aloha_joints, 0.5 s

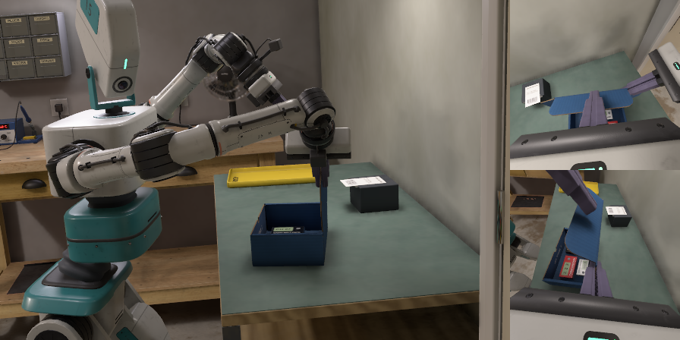R joints 106 39 -95 61 139 -82 -65, 573 -145 191, 0 70 -71, 100 -1 -2, 2. L joints 133 1 -100 78 95 -80 76, 545 -60 282, 64 -1 -77, -1 -100 0, 0. Torso joints 276. Base. Camera 625 -1552 548, -14 96 -23, 99 12 -7
[2.318, 0.011, -1.751, 1.356, 1.660, -1.399, 1.329, 0.00, 1.849, 0.682, -1.659, 1.072, 2.435, -1.434, -1.140, 0.02, 0.276, 0.000, 0.000, 0.000]

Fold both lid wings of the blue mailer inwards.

[2.348, 0.255, -1.767, 1.560, 1.649, -1.390, 1.285, 0.00, 1.851, 0.688, -1.657, 1.079, 2.436, -1.432, -1.138, 0.17, 0.274, 0.000, 0.000, 0.000]
